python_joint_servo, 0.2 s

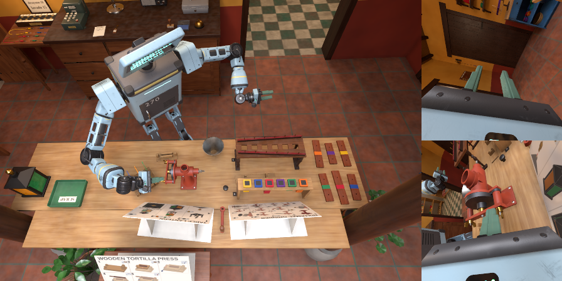R joints 47 50 -25 94 -76 76 -21, 488 -248 194, 12 81 -58, 69 -48 -54, 0. L joints 41 79 -67 107 -24 -95 -146, 399 646 181, 48 88 2, 0 3 -100, 42. Torso joints 479. Base. Camera 1106 -272 1454, -44 26 -86, 58 81 -5
right.servo_j([0.819, 0.864, -0.437, 1.646, -1.323, 1.321, -0.371])
right.gripper.move(0.000)
left.servo_j([0.718, 1.379, -1.161, 1.863, -0.417, -1.653, -2.545])
left.gripper.move(0.042)
torso.move(0.479)
base.move(0.000, 0.000, 0.000)

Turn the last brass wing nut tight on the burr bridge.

right.servo_j([0.823, 0.874, -0.431, 1.634, -1.327, 1.323, -0.375])
left.servo_j([0.730, 1.373, -1.150, 1.874, -0.398, -1.650, -2.558])
